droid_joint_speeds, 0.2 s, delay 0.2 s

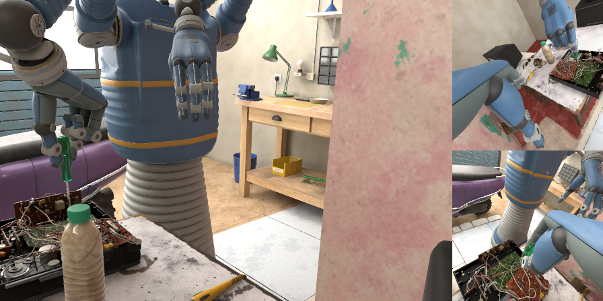R joints 119 13 -38 75 -148 93 14, 505 -575 242, -18 -4 -98, -46 88 5, 6, tips 27 53 197, 30 99 199, 11 71 102, -18 61 94. L joints 134 -8 63 110 79 44 -82, 483 -237 318, 0 0 -100, -87 50 0, 154, tips 26 17 196, 37 -167 198, 7 -168 200, -22 -169 194. Torso joints 335. Camera 1344 -842 464, -72 64 -25, 66 75 2

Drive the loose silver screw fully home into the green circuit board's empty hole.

[-0.01, 0.01, 0.00, 0.00, 0.00, -0.01, -0.01, 1.00, 0.000, 0.000, 0.000, 0.000, 0.000, 0.000, 0.000, 0.000, 0.000, 0.000, 0.000, 0.000, 0.00, 0.00, 0.00, 0.00, 0.00, 0.00, 0.00, 0.00, 0.000, 0.000, 0.000, 0.000, 0.000, 0.000, 0.000, 0.000, 0.000, 0.000, 0.000, 0.000, 0.000]
